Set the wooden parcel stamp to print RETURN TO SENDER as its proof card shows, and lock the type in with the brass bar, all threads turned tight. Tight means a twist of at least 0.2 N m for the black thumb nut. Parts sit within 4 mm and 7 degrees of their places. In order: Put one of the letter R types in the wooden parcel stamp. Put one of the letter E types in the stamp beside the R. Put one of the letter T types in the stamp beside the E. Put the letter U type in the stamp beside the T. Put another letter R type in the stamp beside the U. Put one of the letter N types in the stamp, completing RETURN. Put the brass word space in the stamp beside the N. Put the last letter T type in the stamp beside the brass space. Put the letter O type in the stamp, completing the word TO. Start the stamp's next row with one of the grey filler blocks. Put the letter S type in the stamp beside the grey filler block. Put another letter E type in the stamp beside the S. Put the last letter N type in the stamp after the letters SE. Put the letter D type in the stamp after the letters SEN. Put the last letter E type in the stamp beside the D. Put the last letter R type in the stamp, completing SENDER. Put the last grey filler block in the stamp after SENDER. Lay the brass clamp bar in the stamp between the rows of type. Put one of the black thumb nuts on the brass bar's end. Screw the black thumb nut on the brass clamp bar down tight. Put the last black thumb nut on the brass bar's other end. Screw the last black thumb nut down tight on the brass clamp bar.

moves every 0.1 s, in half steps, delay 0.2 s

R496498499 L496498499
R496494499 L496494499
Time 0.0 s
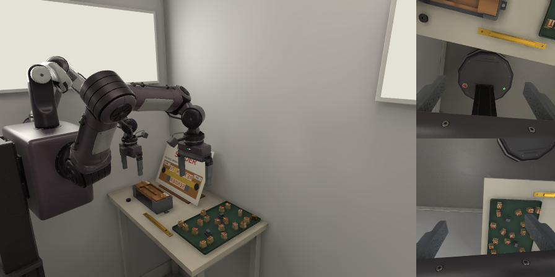C516 R489600457500600500424500565110e447521394 L414623531500600500576500434110e347509534

R496484499e503484503 L496484499e504486501
R496468499e503468503 L498470500e506470501
R498456500e503458505 L498458500e504460501
R496448499e499454506 L496450501e498458500
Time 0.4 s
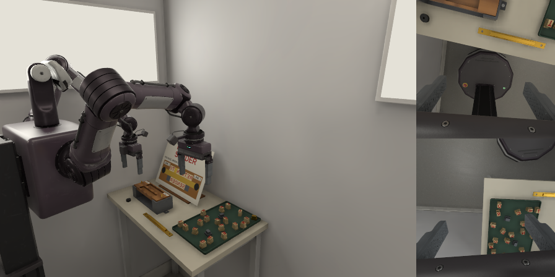C516 R489597457500600500424500565110e446520394 L414620531500600500576500434110e346508534

R496450501e499456506 L496450501e498458500
R496456501e503460505 L496456499e502460499
R498460500e505460503 L498460500e504462499
R498460500e503460503 L498462500e506462501
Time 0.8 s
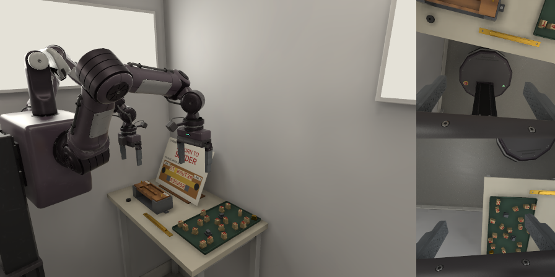C516 R489585457500600500424500565110e446508394 L414608531500600500576500434110e346496534

R496458499e503460503 L498460500e504462501
R496458499e501460502 L496458499e502462500
R496460499e503460503 L496460499e504462501
R496460499e503458505 L496460501e504462501
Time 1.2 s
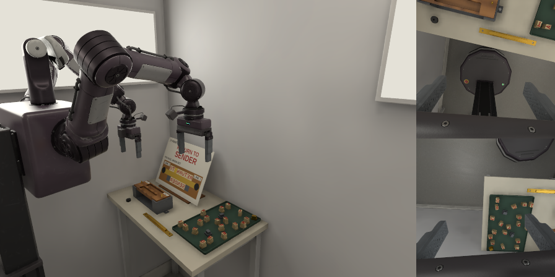C516 R489577457500600500424500565110e446501394 L414601531499600500576500434110e346490534

R496464501e505460503 L496464501e506462501
R496474501e510466500 L498474500e512466503
hold
hold
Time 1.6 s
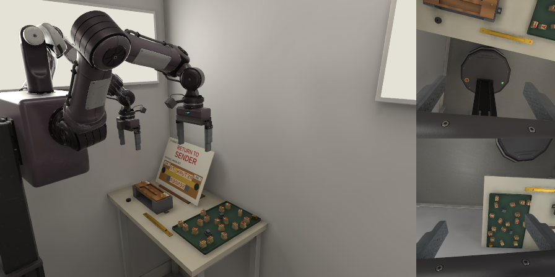C516 R489569457500600500424500565110e447490394 L414592531500600500576500434110e347479534

hold
R496494499
hold
R497498497 L494496499
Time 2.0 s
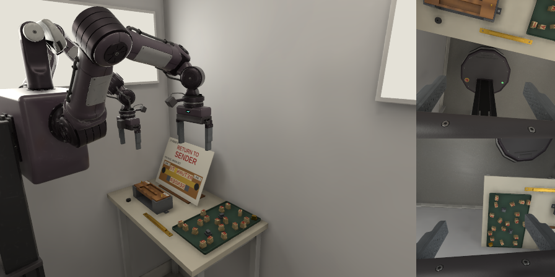C516 R489569457500600500424500565110e447490394 L414592531500600500576500434110e347479534

R497502487500496500500 L496490499500500498500
R499506471500490500500 L502478500500498498500e491502510
R500516440500482498500 L519460507501496496500e492504515
R501526414500474498500 L538444513501494494500
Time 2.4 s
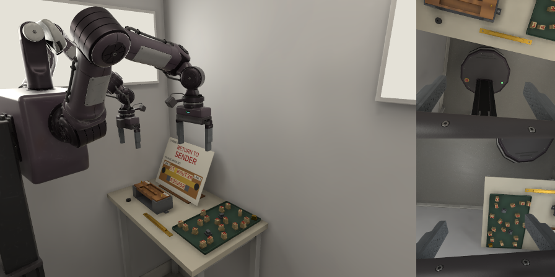C516 R490570454499600500422500563110e446491392 L414590531500600500576500435110e345479535

R502528400500470500500 L544434513503494495500
R503530394498468500500e453508466 L547430511503496495500
R504532392498466500500e448502475 L545428511501496494500
R503530396498466500500e454504476 L540426512501496494500
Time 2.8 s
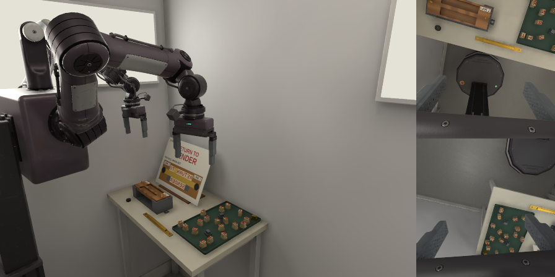C516 R491576436500600501412499547110e439495383 L423578534504600502578498438110e345478534

R503528396499468498500e466520471 L537424509501496494500
R503530394498468500500e471518474 L534422504502496492500
R503532394498468500500 L532420497502498492500
R503530394499468498500e479510487 L528420495499498494500
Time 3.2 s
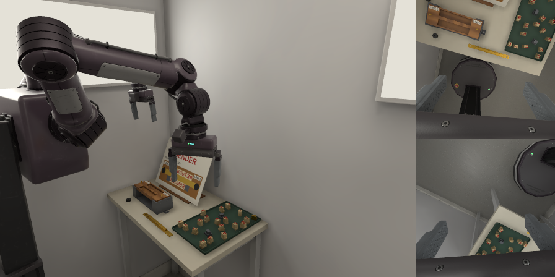C516 R492584410500600500402500520110e427498375 L434559536509600503580495440110e345476527

R505528396499468498500e486518482 L524420496499498494500
R503526404498470500500e494512490 L520426495501498494500
R500518432498478500500 L512446495501498494500
R499508461498488500500 L505470497
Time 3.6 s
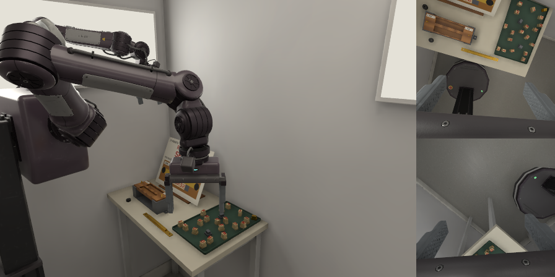C516 R494590389500600501400500498110e423500372 L439544534513599504581491441110e346474523

R499502485 L500486502
hold
hold
hold
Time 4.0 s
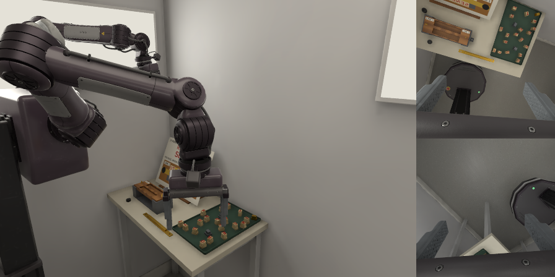C516 R494593382500600500401500490110e422501372 L441538534515599504581490442110e346474520

hold
hold
R494496499 L494498499
L492498498
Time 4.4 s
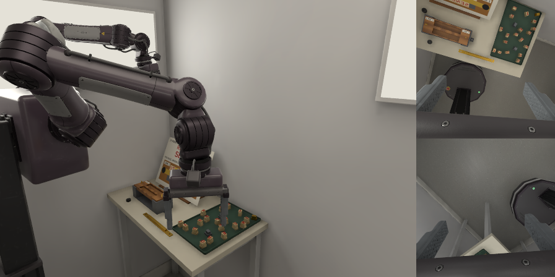C516 R494593382500600500400500490110e422501372 L441538534515599504581490442110e346474520

R494496501
hold
hold
hold
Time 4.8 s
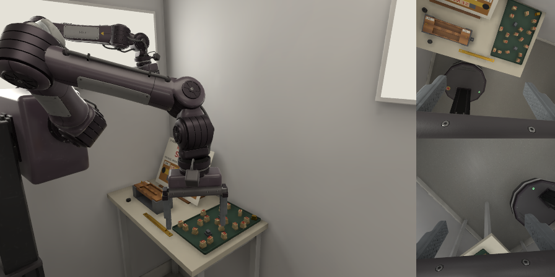C516 R494592382500600500400500490110e422500372 L441538534515599504581490442110e346474520

B501500502
B503500510
B506500522
B509499534
B513499545
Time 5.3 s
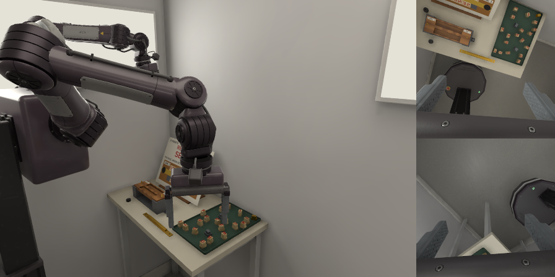C516 R497592386500600500401500487110e425500375 L439538536515599505583490445110e344474520

B516499555
L497500503 B518500564
B519500569
B520500573
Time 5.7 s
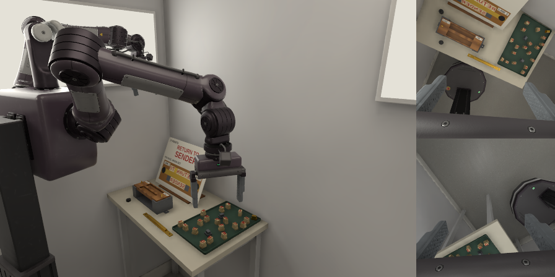C516 R509592411500600500404500473110e437500387 L431538551514599507590490457110e341474522

B521500575
B521500573
B519499570
B518499565
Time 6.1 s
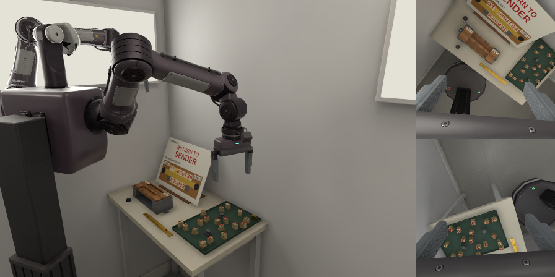C516 R521592453500600500412500452110e456500413 L413538573512599510597490478110e331474523

B516500558
B513500548
B510500537
B507499525
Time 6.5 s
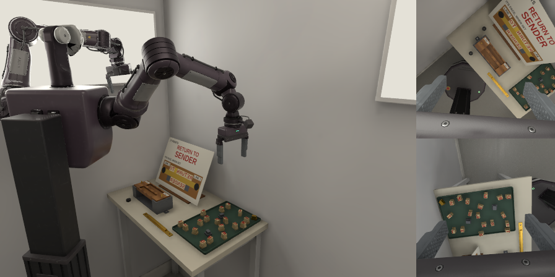C516 R523593491500600500423500436110e468500440 L394538587510599512599490497110e324474522

B504499513
hold
hold
hold
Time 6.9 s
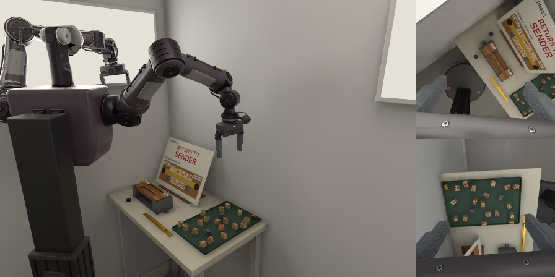C516 R522592503500600500427500431110e471500451 L387538591510599512599490504110e320474521

hold
hold
hold
hold
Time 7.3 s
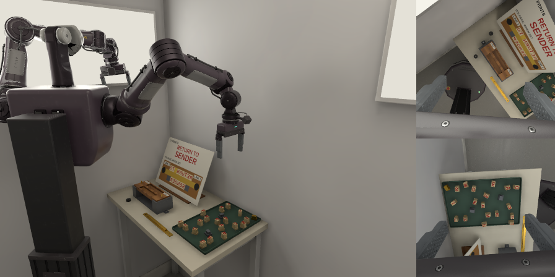C516 R523592503500600500427500431110e471500451 L388538590509599512599490503110e321474521

hold
R497500497500500500460
R493506502500500500460
R490518508500500500460
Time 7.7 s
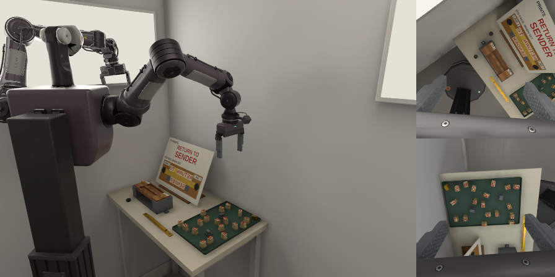C516 R522593503500600500427500431110e471500451 L388538591509599512599490503110e321474521

R483540520500498500460
R474562531500498500460
R471576534500498500460
R471578536500498498460
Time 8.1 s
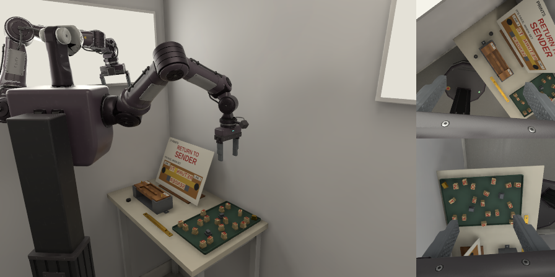C516 R519602507500600499428500431070e476504453 L387538591509599512599490503110e321474521

R469580536502500499462
R469580536502500500500
R469578536500498500500
R469578536
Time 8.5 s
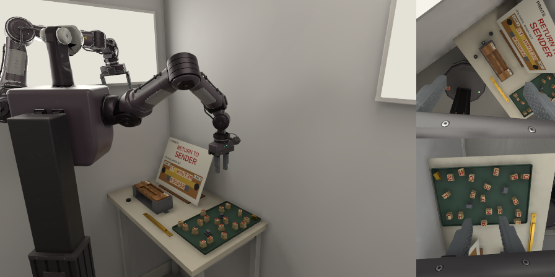C516 R514618515500600500428500430030e482510456 L388538591509599512599490503110e321474521

R471578536
R471578536500498500500
R471578536
R471578536502498499500
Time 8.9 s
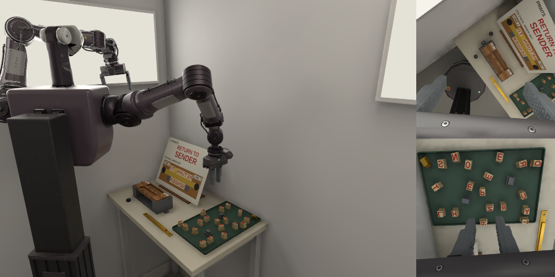C516 R507636523500600500429500430028e492518465 L388538591509599512599490503110e321474521

R469578536502498499500
R469578536
R471578536
R471578536500498500500
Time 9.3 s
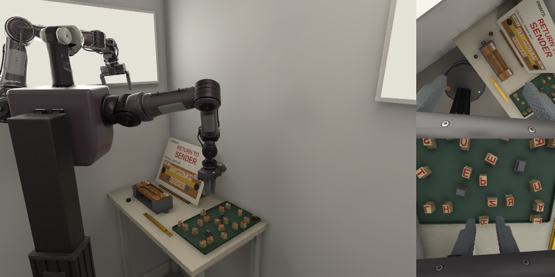C516 R501654532500600500430500428028e499530477 L388538591509599512599490503110e321474521

R471576536
R472568532500498498500
R478546521
R487524511
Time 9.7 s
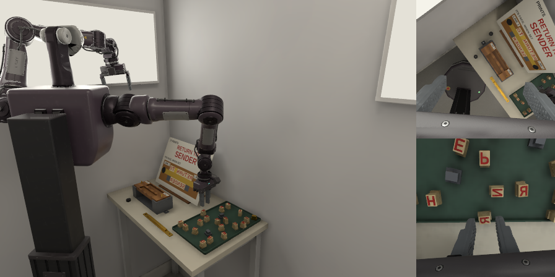C516 R494674541500600500431500427028e502548492 L388538591509599512599490503110e321474521

R495508503
R498500500
hold
hold
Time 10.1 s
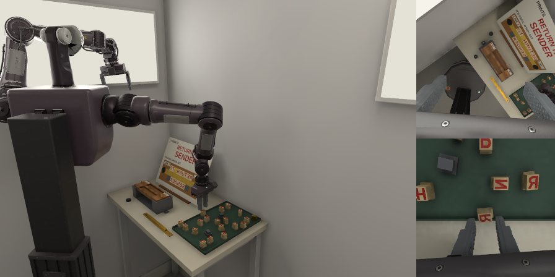C516 R493677543500600500431500427028e502551494 L387538591509599512599490503110e320474521

hold
hold
hold
R498498500
hold
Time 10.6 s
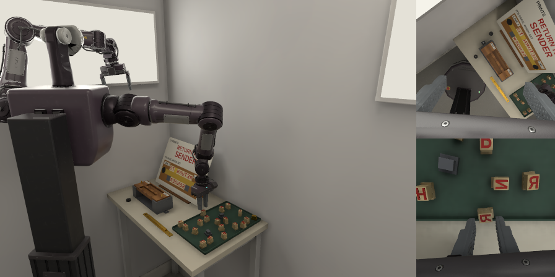C516 R493677543500600500431500427028e502551494 L388538591509599512599490503110e321474521

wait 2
R496506499500498500500
R496516499
R497522497500498500500
R499522498
R498514500
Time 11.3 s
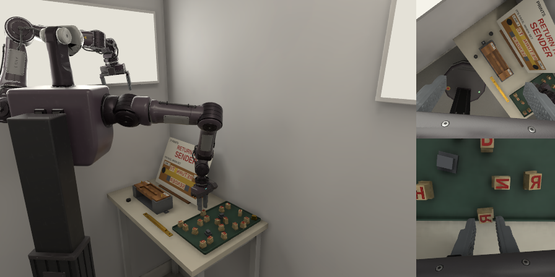C516 R493680544500600500432500427028e502554495 L388538591509599512599490503110e321474521

R498508500500500500486
hold
hold
hold
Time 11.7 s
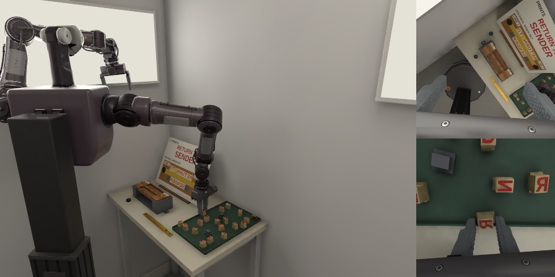C516 R493683544500600500432500426028e502555496 L388538591509599512599490503110e321474521

hold
hold
R499496498502500500492
R499486498
R496470499
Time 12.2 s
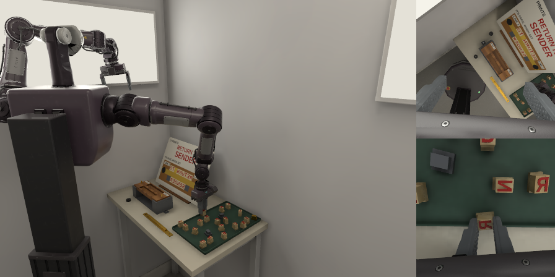C516 R493683544500600500432500426019e502556496 L388538591509599512599490503110e321474521

R486438505
R470412513500502500500
R436404527498504500500
R403412544498506500500
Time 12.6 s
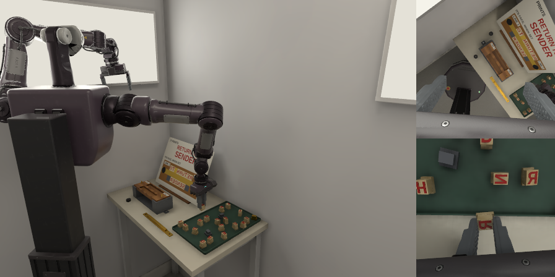C516 R490671545500600501432500427019e502549492 L388538591509599512599490503110e321474521

R388442553498506500500
R381472557500506500500
R378490559500506500500e480566588
R381496557500506500500e469562600
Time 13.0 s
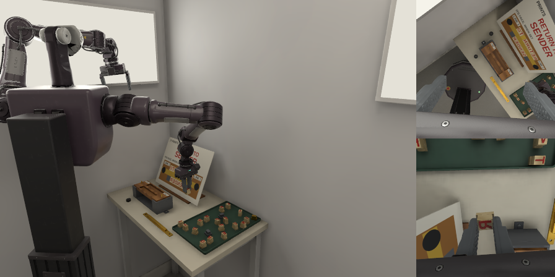C516 R467657556500600500429500430019e502555500 L387538591509599512599490503110e321474521

R386498554500506500500
R392500548500506500500e454548594
R422500534e463522573
R456500518500502500500e476502548
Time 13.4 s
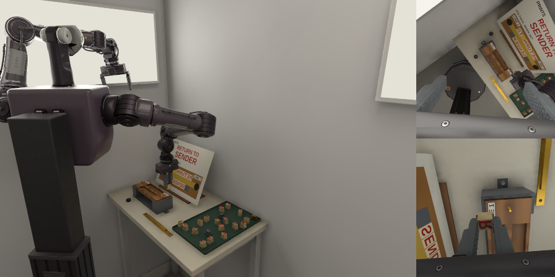C516 R445657567500600500426500433019e496565516 L388538591509599512599490503110e321474521

R482500506
hold
R499498496
hold
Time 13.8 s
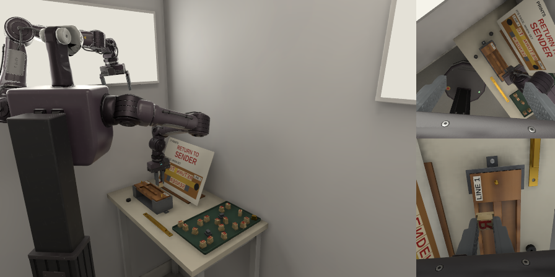C516 R436658572500600500425500434019e490567527 L388538591509599512599490503110e321474521

hold
hold
hold
hold
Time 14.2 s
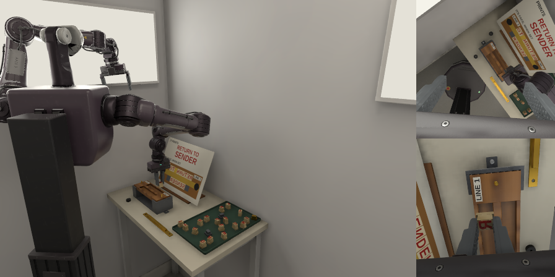C516 R436657571500600500425500434019e491567527 L388538591509599512599490503110e321474521

hold
R496514499
R494530501
R496534499
R499530498
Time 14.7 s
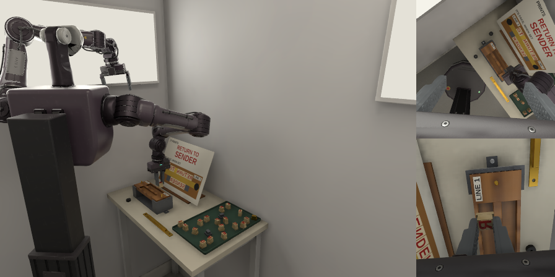C516 R436660571500600500425500434019e490569528 L388538591509599512599490503110e321474521

R500524498
R501518494
R501512494
R503506495
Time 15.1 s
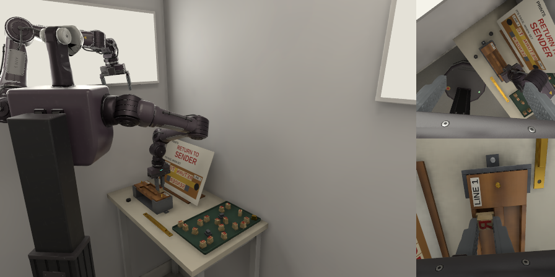C516 R436666572500600500425500434019e489571527 L388538591509599512599490503110e321474521

R501502496
R499502498
hold
hold
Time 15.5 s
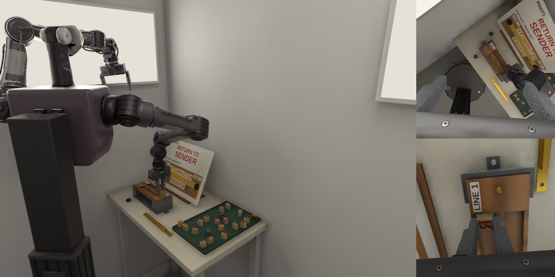C516 R437668571500600500425500434019e489571527 L388538591509599512599490503110e321474521

R498500500500498500510
R498500500500498500509
hold
hold
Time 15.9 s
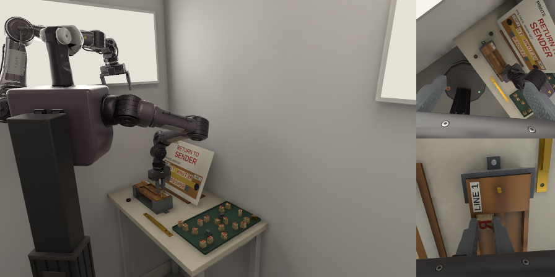C516 R436668571500600500425500433019e489571527 L387538591509599512599490503110e321474521

hold
hold
R499496498
R497486495
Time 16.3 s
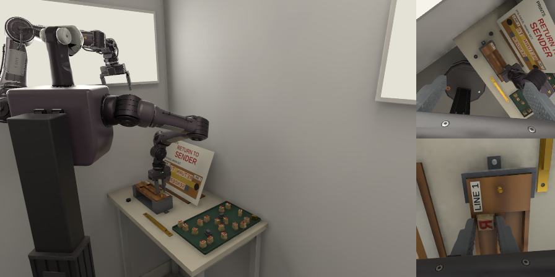C516 R437668571500600500425500433028e489572527 L388538591509599512599490503110e321474521

R499472496
R513464491500496500500
R534464479500486500500
R565478460500470500500
